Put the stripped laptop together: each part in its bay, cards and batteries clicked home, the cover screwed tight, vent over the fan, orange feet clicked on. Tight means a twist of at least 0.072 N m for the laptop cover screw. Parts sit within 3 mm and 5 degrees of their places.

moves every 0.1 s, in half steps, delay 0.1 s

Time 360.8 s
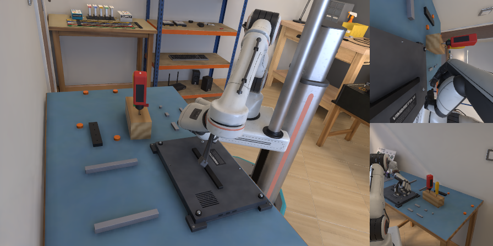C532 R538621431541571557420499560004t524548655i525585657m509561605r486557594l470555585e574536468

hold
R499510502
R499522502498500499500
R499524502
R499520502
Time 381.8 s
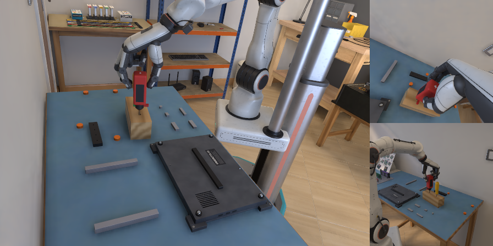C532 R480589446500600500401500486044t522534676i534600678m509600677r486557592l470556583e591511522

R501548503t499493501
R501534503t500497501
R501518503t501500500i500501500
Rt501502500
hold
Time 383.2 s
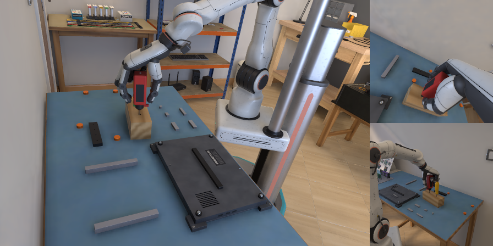C532 R480600447500600500401500486050t522531677i534602678m509602678r486557594l470555585e589511521

Rt500505500i500496500m500494499
Rt500499500i500496500m500494500
Ri500496500m500498500
Ri500496500m500499500
Ri500496500m500501499
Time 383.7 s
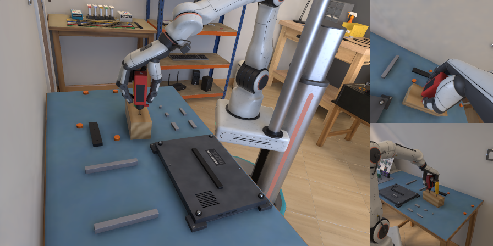C532 R480600447500600500401500485041t522533677i534595678m509594679r486557594l470555585e589511521

Ri500495500
Rt500510498i500497499m500495498r500500499l501500499
Rt502528493i498490497m499487496r500500496l501501497
Rt504543486i497482494m499480493l501501496
Rt505545484i497479493m499479492r500500496l501501496
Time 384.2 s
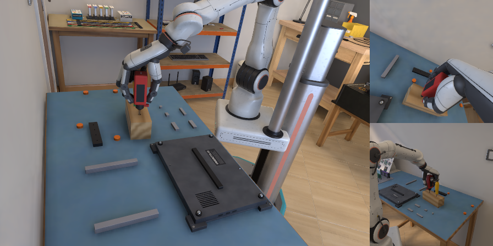C532 R480600447500600500401500486036t521536676i533593678m509593677r486557592l470556583e589511521

Ri497478493m499478491r500500496l501501496
Rt504544484r500500496
Rm499477491r499500496l500501497
Rr499501496l500501497
hold
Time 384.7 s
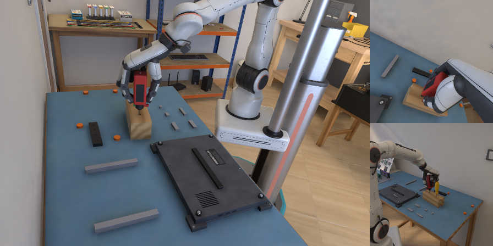C532 R480600447500600500401500485035t522536676i533593678m509593678r486557586l470557577e589511521

R501494503r500501496l500501497
R502488501
R502474501r500501497l500501497
R502460501
R501448503r500502498
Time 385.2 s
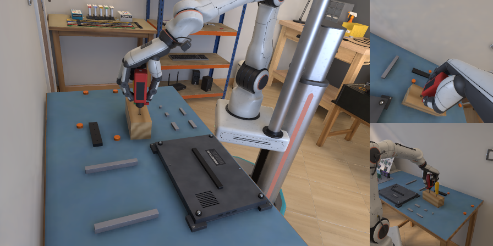C532 R480597447500600500401500486035t522536676i533593678m509593678r486558581l469559573e590511522

R501436503
R502434501
R502440501r499502499
R507452495
R518462482500498500500
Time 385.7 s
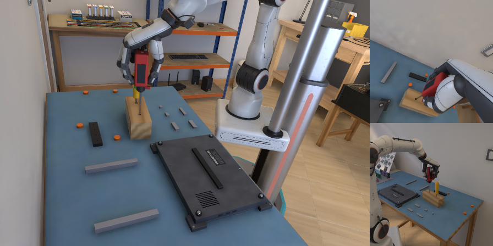C532 R480582446500600500401500486035t522536676i533593678m509593678r486561579l469559572e592511523

R534474464500494500500
R547490448498490499500
R558504435498488499500
R562516433498486499500
R559528438498486499500
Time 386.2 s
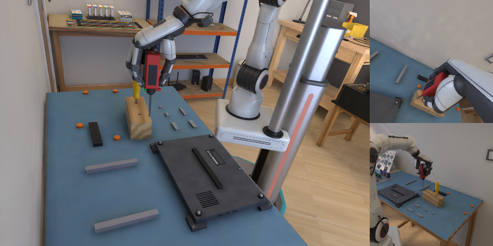C532 R492579433500600500402500478035t522536676i533593678m509593678r486561579l469559572e592511523

R549534449498488499500
R535538462496492498500
R521536477
R512528490498498499500
R505510498
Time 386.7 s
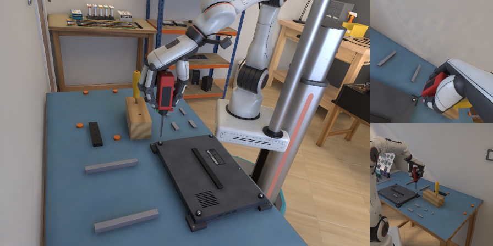C532 R501589422500600499404500471035t522536676i533593678m509593678r486561579l469559572e591511521

hold
hold
hold
R499504502
R497512501
